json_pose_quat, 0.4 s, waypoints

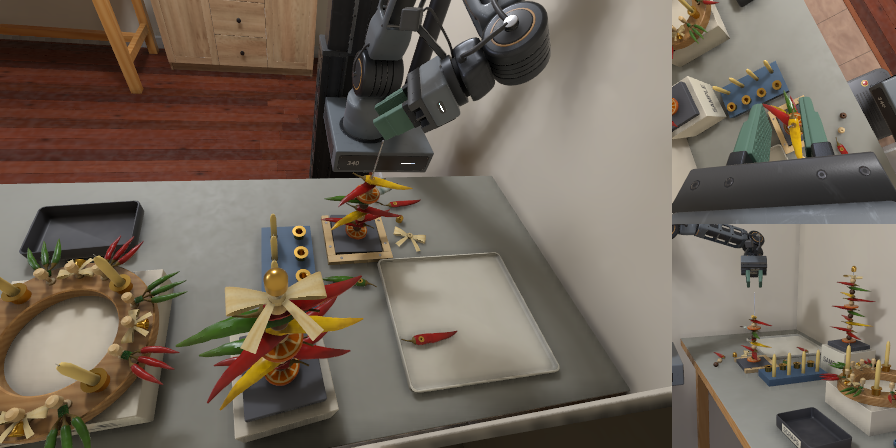R 442 -93 1121, -18 -68 -71, -96 26 -1, 32. Base. Camera 854 -262 1392, -59 18 -78, 13 98 13
{"arm": {"position": [0.442, -0.093, 1.121], "rotation": [0.300, 0.559, -0.736, 0.236], "gripper": 0.032}, "base": [0.000, 0.000, 0.000]}

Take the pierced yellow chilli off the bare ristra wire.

{"arm": {"position": [0.443, -0.094, 1.005], "rotation": [0.302, 0.555, -0.739, 0.233]}}
